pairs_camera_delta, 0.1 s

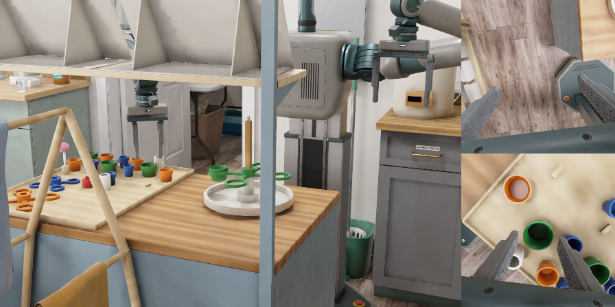R -268 5 2096, 0 97 25, -97 6 -23, 65. L 474 -151 1784, 1 97 26, -91 -10 40, 128. Base. Camera 618, 0 -97 -26

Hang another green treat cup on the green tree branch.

R: position x=+0 y=+13 z=+3 rotation rx=+0.1 ry=-0.5 rz=-0.1 | base forward=+0 left=+0 turn_left=+0.0
